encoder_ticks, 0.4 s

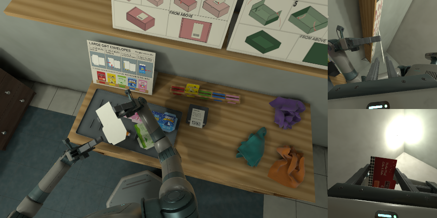R joints 22 7 -17 78 -26 96 -7, 496 -57 372, -36 55 75, -2 80 -60, 94. L joints 10 33 -47 101 -9 59 122, 416 28 282, 3 -80 60, -36 55 75, 24. Torso joints 820. Base. Camera 179 -219 1131, 34 -10 -93, -26 -96 1
2297,2129,1850,2932,1750,3145,1969,94,2166,2427,1517,3193,1943,2723,3439,24,820,0,0,2048

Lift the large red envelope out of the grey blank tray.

2295,2129,1849,2936,1749,3143,1969,92,2166,2428,1517,3193,1943,2723,3439,24,821,0,0,2048
